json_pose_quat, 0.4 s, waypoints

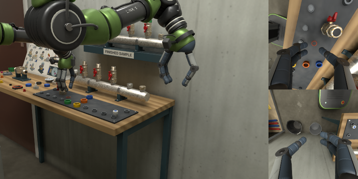R 379 -334 195, 0 0 -100, -8 100 0, 37, tips 0 -28 146, 12 27 147, -12 27 147. L 415 243 55, 0 1 -100, 96 29 0, 30, tips 0 24 146, 12 -23 147, -12 -23 147. Base. Camera -298 -688 375, 77 58 -28, 61 -79 3
{"right": {"position": [0.379, -0.334, 0.195], "rotation": [0.002, 0.042, -0.999, -0.002], "gripper": 0.037, "thumb": [0.000, -0.028, 0.146], "index": [0.012, 0.027, 0.147], "middle": [-0.012, 0.027, 0.147]}, "left": {"position": [0.415, 0.243, 0.055], "rotation": [0.003, -0.596, -0.803, -0.002], "gripper": 0.030, "thumb": [0.000, 0.024, 0.146], "index": [0.012, -0.023, 0.147], "middle": [-0.012, -0.023, 0.147]}, "base": [0.000, 0.000, 0.000]}

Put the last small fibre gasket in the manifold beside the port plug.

{"right": {"index": [0.012, 0.026, 0.147], "middle": [-0.012, 0.026, 0.147]}, "left": {"position": [0.416, 0.243, 0.047], "gripper": 0.016, "thumb": [0.000, 0.016, 0.145], "index": [0.012, -0.017, 0.146], "middle": [-0.012, -0.015, 0.147]}}
